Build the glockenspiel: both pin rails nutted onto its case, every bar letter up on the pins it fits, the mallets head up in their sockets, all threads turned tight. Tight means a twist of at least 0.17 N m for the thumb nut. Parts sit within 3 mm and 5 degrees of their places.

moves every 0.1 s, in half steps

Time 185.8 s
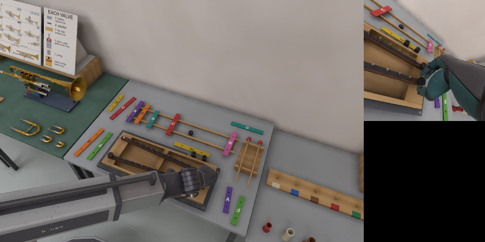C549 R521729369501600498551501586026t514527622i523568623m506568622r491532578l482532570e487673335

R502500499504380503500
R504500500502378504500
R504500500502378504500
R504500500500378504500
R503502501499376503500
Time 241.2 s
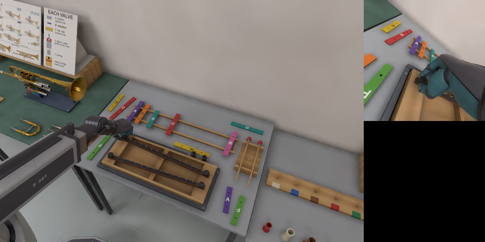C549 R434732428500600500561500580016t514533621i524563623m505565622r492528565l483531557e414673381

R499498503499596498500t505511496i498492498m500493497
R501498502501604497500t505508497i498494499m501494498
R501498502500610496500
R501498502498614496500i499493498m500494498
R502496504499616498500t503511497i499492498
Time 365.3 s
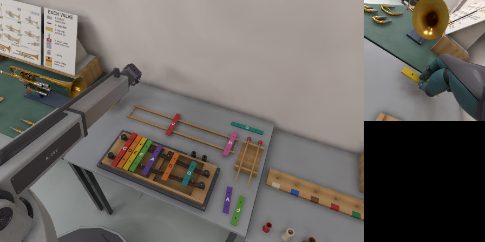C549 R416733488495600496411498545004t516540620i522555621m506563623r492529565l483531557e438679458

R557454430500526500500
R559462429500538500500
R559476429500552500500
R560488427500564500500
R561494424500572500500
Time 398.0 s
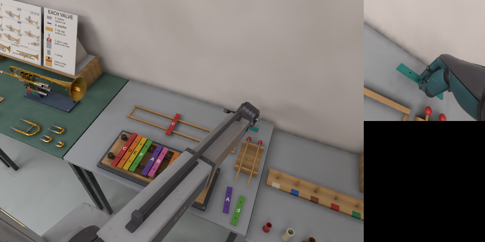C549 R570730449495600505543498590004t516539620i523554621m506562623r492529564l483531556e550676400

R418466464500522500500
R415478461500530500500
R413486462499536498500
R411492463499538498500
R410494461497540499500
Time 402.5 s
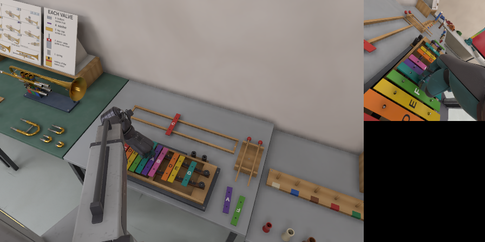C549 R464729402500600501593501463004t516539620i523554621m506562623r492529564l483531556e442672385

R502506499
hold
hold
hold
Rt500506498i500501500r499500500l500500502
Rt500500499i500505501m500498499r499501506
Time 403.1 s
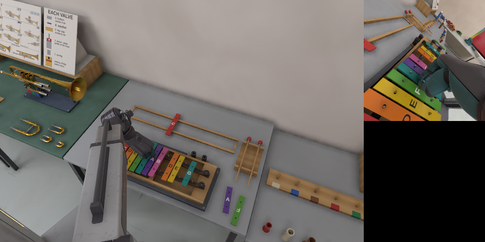C549 R464730402500600501593501463004t516539620i523555621m506562623r492529564l482531557e442673385

Rt499494501i501508502m501501500r499502512l500500509
Rt499492502i501508502m501502500l500501512
R503500501r500502508
Rr500501503l500500504
Ri500501500r500500501l500501502
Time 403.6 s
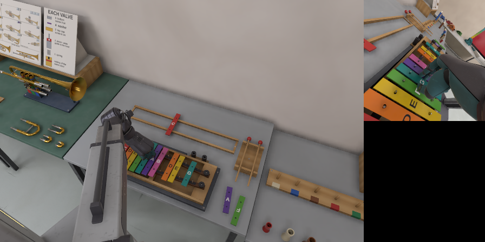C549 R464730402500600501593501463017t515532622i524563623m507564623r491531578l482531569e442673385

Rl500501502
hold
hold
R505484506t500497500i500503500m500503500
R510470517t500494500i500506500m500506500
R524476546
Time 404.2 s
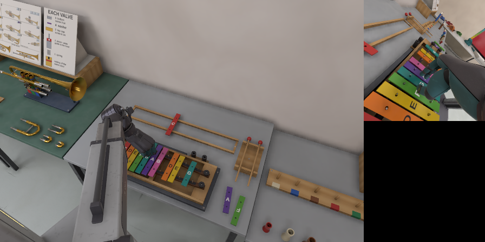C549 R464727404500600501593501463023t515528622i524567623m507567623r491531578l482532570e442670387

R541494576
R551506597
R553512601
R550514600500498500500
R551514602
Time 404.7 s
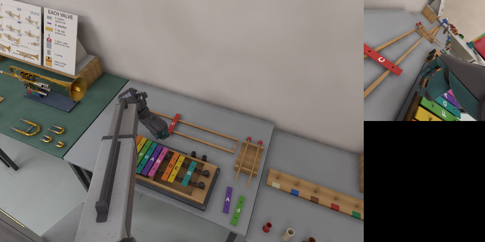C549 R477728430499600500593501463029t515525622i524570623m507570623r491531578l482532570e452672410

R554514603
R553514601
R552520599
R546526591
R530520559500498500500
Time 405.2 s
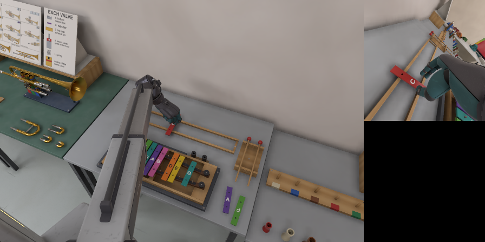C549 R490733455499600499593501463029t515525622i524570623m507570623r491531578l482532570e463677435

hold
R503500501502500499500
hold
hold
R505514502
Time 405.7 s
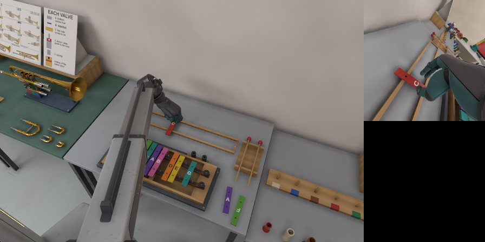C549 R490734456499600500593501464029t515525622i524570623m507570623r491531578l482532570e464678438

R506526504
R506534504
R504532503
R503526501
R502518499
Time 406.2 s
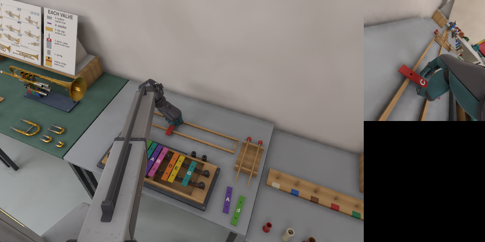C549 R491741457499600500593500464029t515525622i524570623m507570623r491531578l482532570e464685439

R502510499
hold
hold
R502500499
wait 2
Rt500504500i500497500m500497500
Rt500506500i500495500m500496500
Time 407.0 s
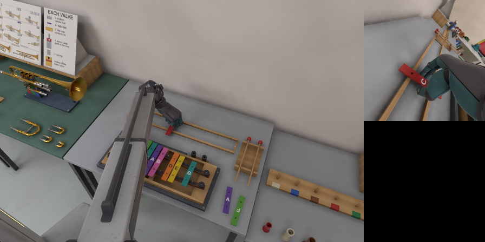C549 R491743457499600500593500464026t515527622i524568623m507568623r491531578l482532570e464686439

Ri500495500m500496500
Rt500505500i500495500m500496500
Rt500499500i500499500m500496500
Rt500504499i500498500m500499500
Rt501511496i499494499m499497498r500499497l501500499
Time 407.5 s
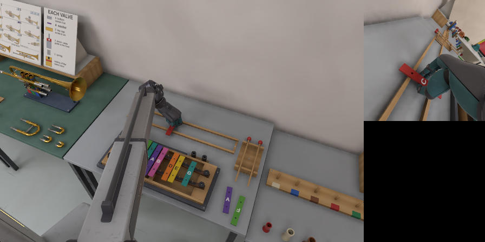C549 R491742457499600500593500464020t515529622i524565623m507565623r491531578l482532570e464686439

Rt502518493i499491498m499494497r500499496l501499496
Rt502519493i499491498m499492497r500499496l502499496
Ri498490498m500491497r500499496l502499496
Rr500499496l501500496
Rr500499496l501499496
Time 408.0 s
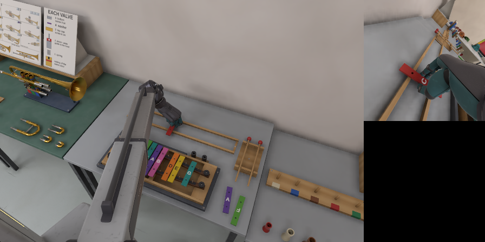C549 R491743457499600500593500464018t515531622i523564623m507564623r492530573l483531563e464686439

Rr500499496l501499496
Rr500499496l501500496
hold
R502494499r500499496
R502484499r500500496l500500498
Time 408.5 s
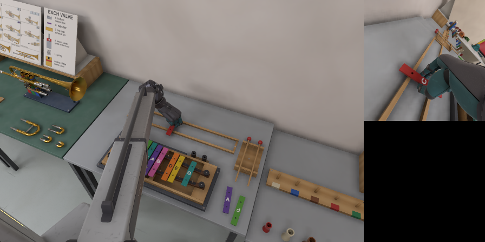C549 R491742456499600500593500464018t515531622i523564623m507564623r492528568l484531558e464686439

R501470493
R499456480
R496444464r500500497
R495438447
R495446429500502500500
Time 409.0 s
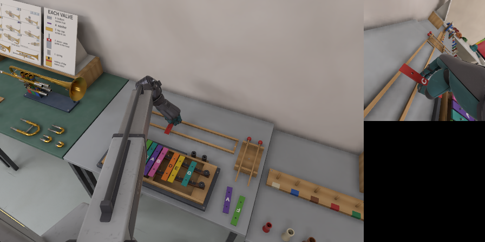C549 R490729448499600500593501464018t515531622i523564623m507564623r492528565l484531556e464675431

R493464417
R491480407500502500500
R490490401500502500500
R489494399
R489496399498502501500
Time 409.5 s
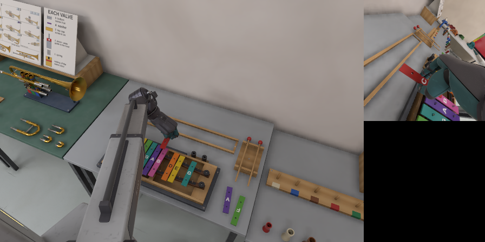C549 R487725425500600501593501462018t515531622i523564623m507564623r492528565l484531556e461670407

R489496399498504501500
R492498400
R491504398500502500500
R490516401500502500500
R492516424
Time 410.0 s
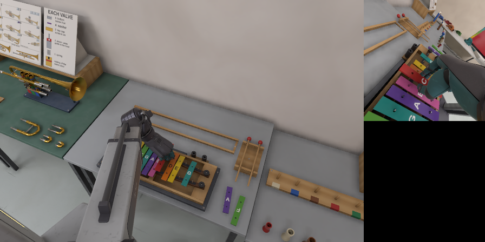C549 R483726398500600502592501460018t514531622i523564623m507564623r492528565l484531556e458669381

R499510465
hold
R503500501
hold
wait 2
R504504500498502501500
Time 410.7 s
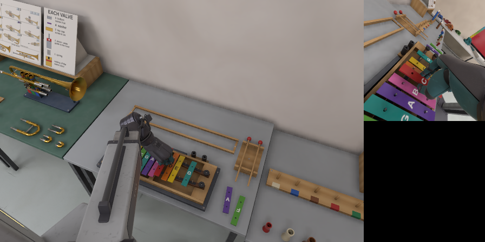C549 R483727394500600501592501460018t514531622i523564623m507564623r492528565l484531556e458670377

R507508501496504502500
R505508502
hold
R502504499
R502506499
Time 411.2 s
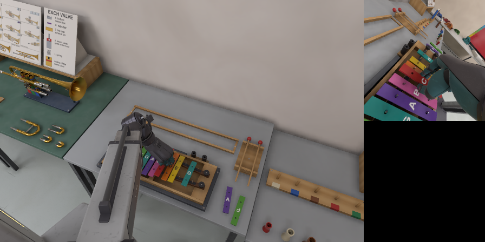C549 R483729394499600500591501459018t514531622i523564623m507564623r492528565l484531556e459671378

R502506499
R502506499
R503506501
R503506501
hold
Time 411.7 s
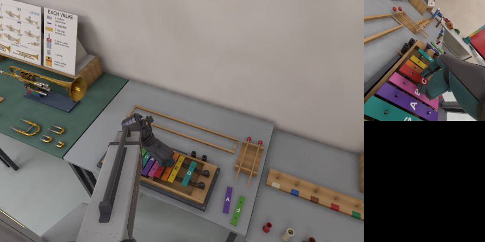C549 R483730394499600500591501459018t514531622i523564623m507565623r492528565l484531556e459673378

hold
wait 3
Rt502509497i500495499m499495498
R503504501500500500500t501500500i500501500m500501500r500500501
Rt500499500r500500501
Rr500500499
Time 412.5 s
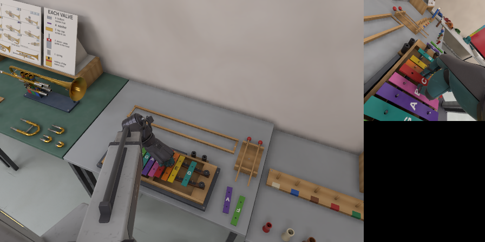C549 R483730394499600500591501458020t514530621i523565623m506565622r492528566l484530556e459673378

Rt500499500i500501500m500501500r500500499
Rt500498500m500502500
Rt500496500i500503499m500505500
Rt500495501i499503500
Ri499504500m501505501
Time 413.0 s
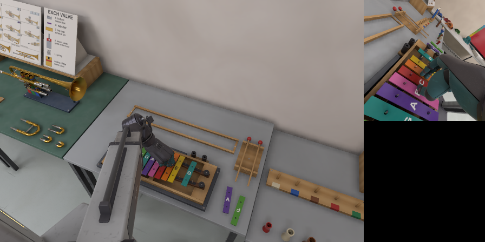C549 R483730394499600500591501458024t514529621i523568623m506569622r492528566l484530556e459673378

Rt500496501i500503500
Rt500495501
hold
Ri500499500
hold
Rt500496501
R504496500t501500501i501497500m499499501r499503512l498502515
R508480498t501503501i501495500m499497501
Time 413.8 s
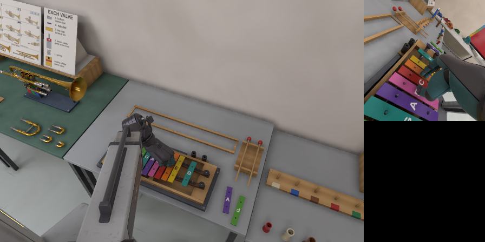C549 R483730394499600500591501458027t514527621i523569623m507570622r492528566l484530557e459672378

R528472493i501495500m499495500l499502511
R559478485500498500500t500505500m500495500
R585488479502496499500t500504499i499497500m500497499
R598492477504494498500t500501500i500499500m500499500
R603494475503492496500t500502499i500498499m500498499
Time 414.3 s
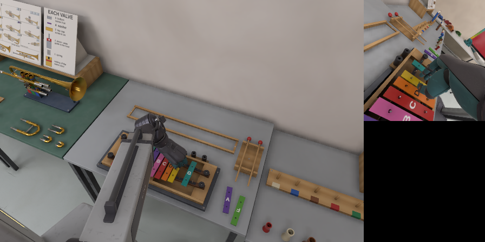C549 R499725390499600501592501461016t515532622i523562623m506564623r491531578l482532570e471668373

R601494476503492496500t501507498i500496499m500496499r500499497l501500499
R602494477503492496500t500500501i500501500m500499500r500500499l500500501
R605494478503492496500t500498501
R604496477503492496500m500502501r500500501
R602496477503492496500
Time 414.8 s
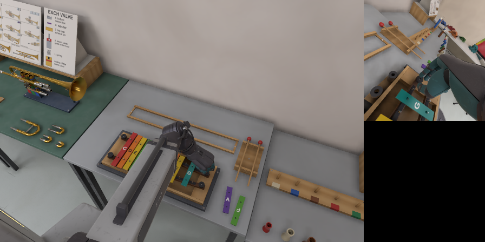C549 R525724384500600503595501468015t515532622i524563623m506563623r491531578l481532570e491667365

R603504475503492496500
R600514472503492496500
R576518474503494496500r500500499
R538510486
R512504497
